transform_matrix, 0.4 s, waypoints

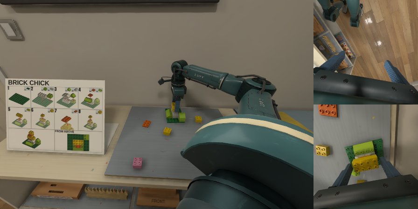R 386 -562 79, 1 1 -100, 68 -73 0, 77. L 282 306 276, 0 0 -100, 0 100 0, 110. Base. Head -49 32. Camera 88 -68 444, 56 -64 -53, -75 -66 0
right matrix: 0.730 0.683 0.007 0.386 0.683 -0.730 0.011 -0.562 0.013 -0.003 -1.000 0.079; gripper: 0.077
left matrix: -1.000 0.000 0.000 0.282 0.000 1.000 0.000 0.306 0.000 0.000 -1.000 0.276; gripper: 0.110
base: 0.000 0.000 0.000
head: -0.851 0.562

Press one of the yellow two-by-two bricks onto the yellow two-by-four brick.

right matrix: 0.729 0.684 0.008 0.386 0.684 -0.729 0.007 -0.561 0.011 0.000 -1.000 0.083
left matrix: -1.000 0.000 0.000 0.282 0.000 1.000 0.000 0.306 0.000 0.000 -1.000 0.277
